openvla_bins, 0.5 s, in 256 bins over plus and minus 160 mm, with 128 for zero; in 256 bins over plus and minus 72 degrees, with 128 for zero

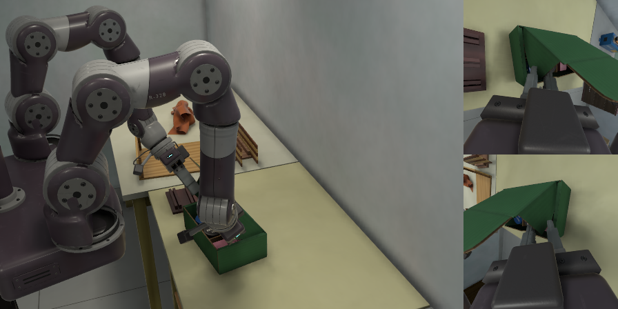R -9 174 1154, 9 33 94, 62 72 -31, 27. L -100 92 1312, 62 79 4, 14 -7 -99, 17. Base. Camera 821, -4 -88 -47

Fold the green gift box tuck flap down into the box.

126 116 98 128 127 127 73 128 128 128 128 128 128 43 128 128 128
